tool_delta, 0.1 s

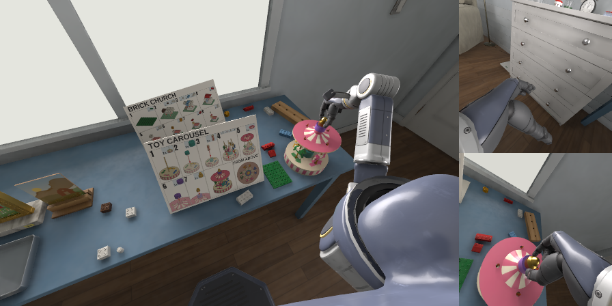R 370 458 549, -1 100 1, -2 -1 100, 19, tips 15 21 125, 15 65 126, 7 45 70, -10 42 61, -22 41 55. L -413 835 -226, -76 64 10, 13 0 99, 96, tips 15 12 123, 21 -106 124, 4 -106 125, -13 -107 122, -28 -104 102. Base. Head -22 50. Camera 1464, 0 77 64, 100 0 0

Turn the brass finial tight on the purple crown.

R500500500500500500499t489502500i511499500m500500499r500500499l500500500 L500500500 B500500500
